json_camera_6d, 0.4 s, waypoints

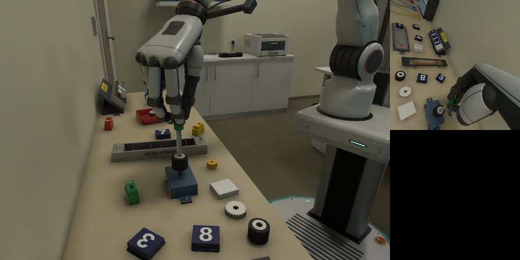R -32 -34 545, 1 92 40, -54 34 -77, 10, tips 22 51 176, 33 81 178, 9 84 177, -14 61 79, -31 59 73. Camera 366, -1 -92 -40
{"arm": {"position": [-0.032, -0.034, 0.545], "rotation": [0.840, 0.208, -0.501, -0.542, 0.344, -0.767], "gripper": 0.010, "thumb": [0.022, 0.051, 0.176], "index": [0.033, 0.081, 0.178], "middle": [0.009, 0.084, 0.177], "ring": [-0.014, 0.061, 0.079], "little": [-0.031, 0.059, 0.073]}}

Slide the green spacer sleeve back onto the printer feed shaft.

{"arm": {"position": [-0.031, 0.016, 0.567], "rotation": [0.840, 0.209, -0.501, -0.543, 0.342, -0.767], "gripper": 0.000, "thumb": [0.022, 0.064, 0.172], "index": [0.032, 0.075, 0.176], "middle": [0.008, 0.077, 0.174], "ring": [-0.014, 0.062, 0.079], "little": [-0.031, 0.059, 0.073]}}
